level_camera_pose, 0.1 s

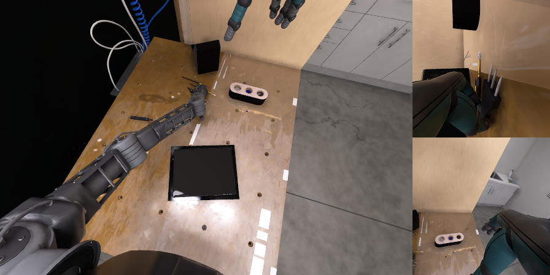R 92 200 311, -10 99 8, 83 4 55, 96, tips 15 -12 123, 21 106 124, 4 106 125, -13 107 122. L -64 746 562, -54 64 54, -71 0 -70, 6, tips 15 -31 124, 15 -61 125, 6 -44 71, -10 -40 62. Camera 759, 0 93 36, 100 0 0
R523550328490599508583504555096t500500500i500500500m500500500r500500500 L484686391446564554429500430006t500500500i500500500m500500500r500500500

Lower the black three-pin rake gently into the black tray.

L484684391446564554429500430000t502484495i502514495m500500497r500500497
